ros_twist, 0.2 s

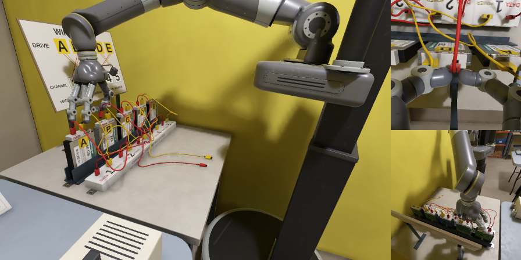R 632 396 214, -11 -4 -99, -34 94 0, 7, tips 0 -17 159, 30 95 176, 0 13 160, -30 95 176. Base. Camera -53 755 454, 52 -76 -39, -80 -59 8

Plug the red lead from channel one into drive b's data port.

twist: {linear: {x: 0.000, y: 0.000, z: -0.004}, angular: {x: -0.01, y: 0.02, z: -0.01}}
gripper: {position: 0.000}
thumb: {thumb_x: 0.000, thumb_y: 0.000, thumb_z: 0.000}
index: {index_x: 0.000, index_y: 0.000, index_z: 0.000}
middle: {middle_x: 0.000, middle_y: 0.000, middle_z: 0.000}
ring: {ring_x: 0.000, ring_y: 0.000, ring_z: 0.000}
cmd_vel: {linear: {x: 0.000, y: 0.000}, angular: {z: 0.00}}
